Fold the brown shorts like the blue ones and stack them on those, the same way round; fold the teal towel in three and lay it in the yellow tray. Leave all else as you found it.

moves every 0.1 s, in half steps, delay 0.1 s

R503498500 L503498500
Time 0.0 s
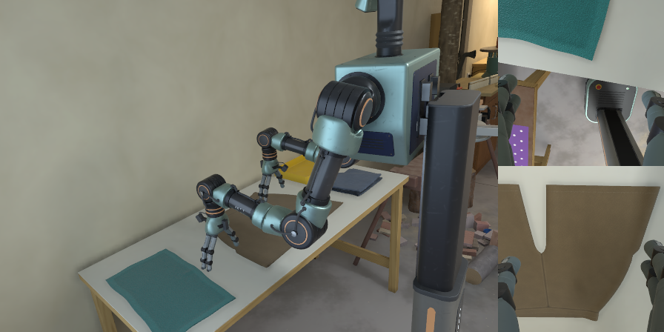C521 R511666602500600500440500420126t500425646i512574647m488574647e578616560 L463672507500600500560500580126t500575645i512426647m488426647e526626460

B500497499
B501490498
B501479496
B502469494
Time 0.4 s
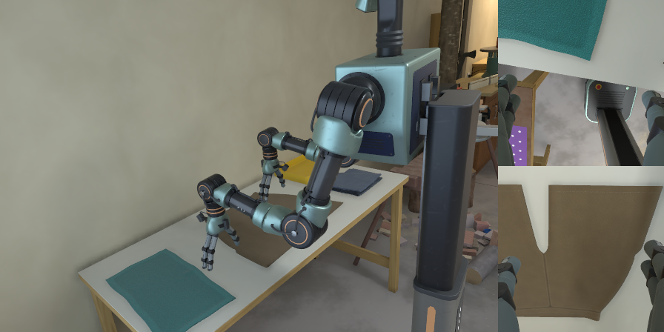C521 R512665604501600500439501420126t500425646i512574647m488574647e579616561 L464673509501600500561499580126t500575645i512426647m488426647e527626462

B502458491
R509500508 B503451490
B503443489
B504439488
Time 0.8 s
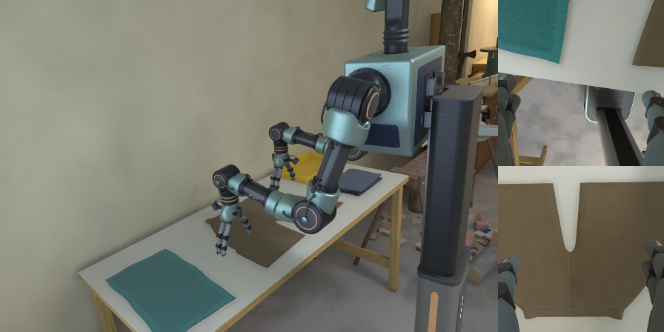C521 R526666622500600500437500422126t500425646i512574647m488574647e590616576 L476672529500600500563500578126t500575645i512426647m488426647e536626478

B504434486
B504432486
B503433486
B503432486
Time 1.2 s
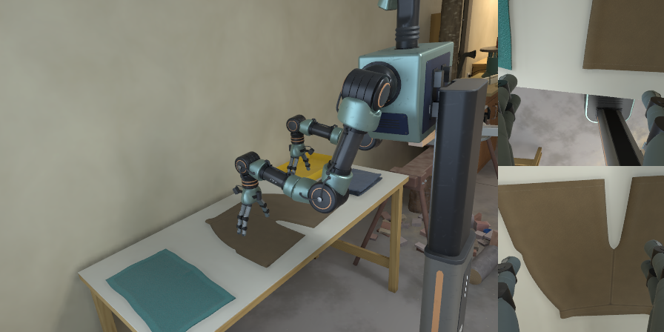C521 R548666649500600500434500425126t500425646i512574647m488574647e609616598 L493672557500600500566500575126t500575645i512426647m488426647e551626502

L504496499 B503436486
B504438487
B504444489
B503452490
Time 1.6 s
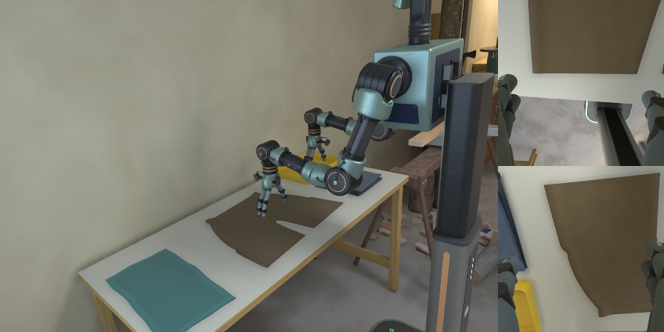C521 R570666674500600500431500427126t500425646i512574647m488574647e630616621 L512672585500600500569500573126t500575645i512426647m488426647e568626528

B502459491
B502469493
B501479496
B501489498
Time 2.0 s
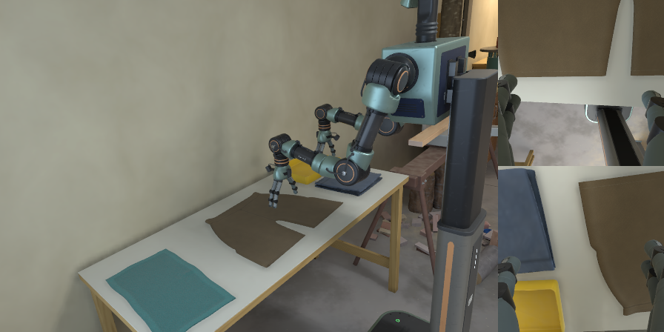C521 R584666688500600499430500429126t500425646i512574647m488574647e643616636 L523672601500600500570500571126t500575645i512426647m488426647e578626544

hold
hold
hold
hold
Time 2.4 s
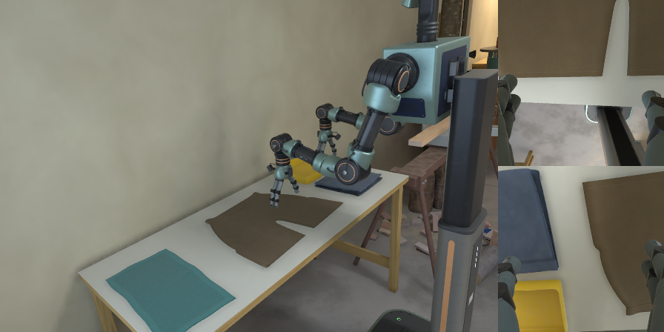C521 R584666689500600500430500429126t500425646i512574647m488574647e645616638 L524672601500600500570500571126t500575645i512426647m488426647e580626546

hold
hold
R512498498
R517498496
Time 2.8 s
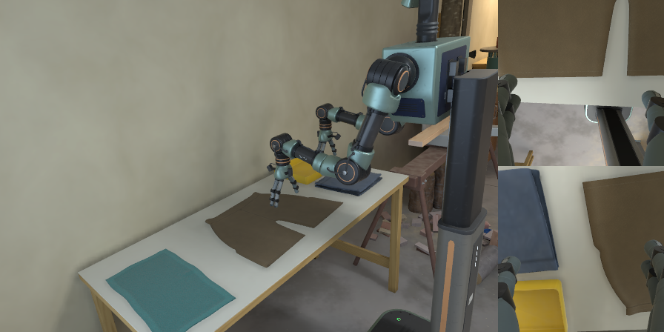C521 R584666689500600500429500429126t500425646i512574647m488574647e645616638 L524672602500600500571500571126t500575645i512426647m488426647e580626546

R533498493500502500500
R548498492
R566498489500504500500
R578498490500504500500
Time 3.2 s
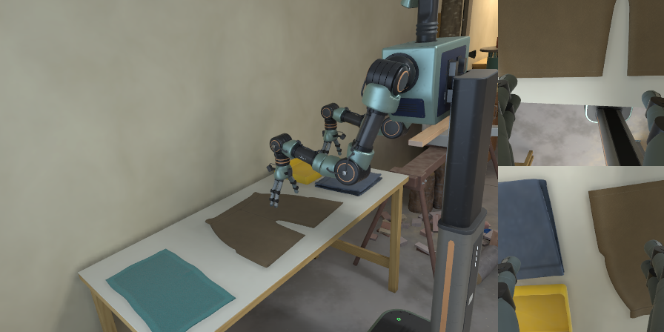C521 R592665688500600500429500430126t500425646i512574647m488574647e649619635 L524672601500600500570500571126t500575645i512426647m488426647e580626546

R585498490500504500500
R585498490500504500500
R584500488500504500500
R582500489499506498500
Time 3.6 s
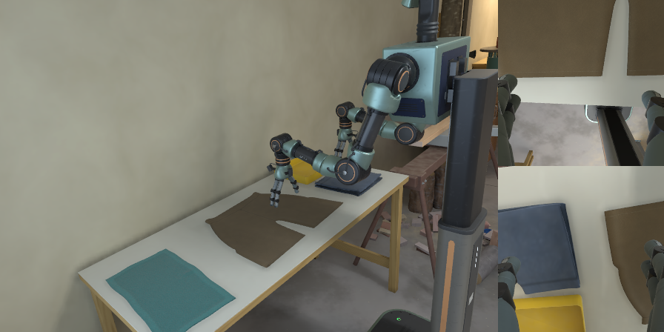C521 R610665685500600500426500432126t500425646i512574647m488574647e663625631 L524672601500600500570500571126t500575645i512426647m488426647e580626546

R584498488499506498500
R584498488500504500500
R584500488500504500500
R585500490500504500500
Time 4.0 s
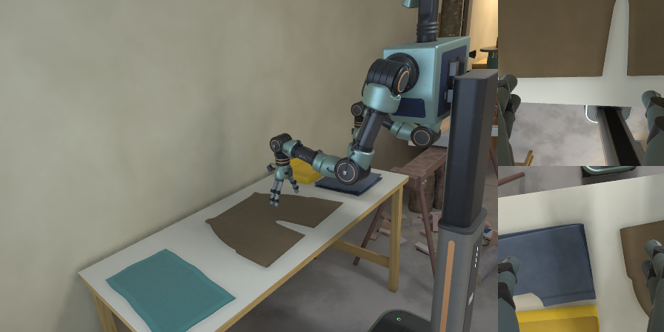C521 R627665683500600500424500435126t500425646i512574647m488574647e680629630 L524672601500600500570500571126t500575645i512426647m488426647e580626546

R585498490500504500500
R584498488500504500500
R584500488499506498500
R585500487
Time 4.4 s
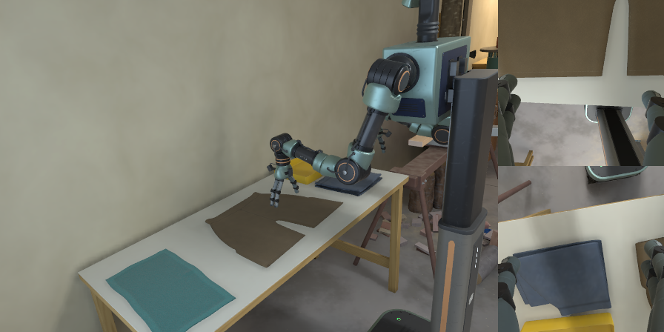C521 R645665681500600500422500437126t500425646i512574647m488574647e702628632 L524672601500600500570500571126t500575645i512426647m488426647e580626546

R584498488500504500500
R579498489500504500500
R569498490498504501500
R555498491498504501500
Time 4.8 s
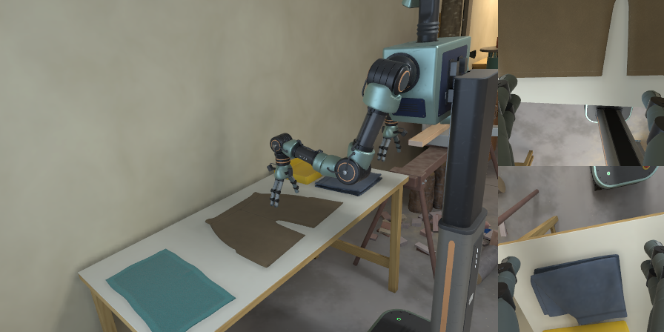C521 R662665679500600500420500440126t500425646i512574647m488574647e730615641 L524672601500600500570500571126t500575645i512426647m488426647e580626546

R539498494
R522498495
R509498495
hold
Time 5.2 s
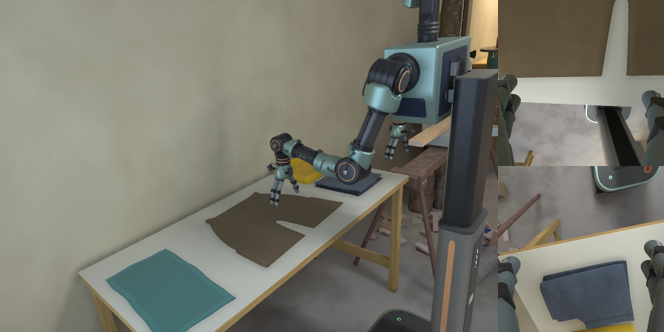C521 R669665678500600500419500441126t500425646i512574647m488574647e743600649 L524672602500600500570500571126t500575645i512426647m488426647e580626546

hold
R502498499
hold
hold
hold
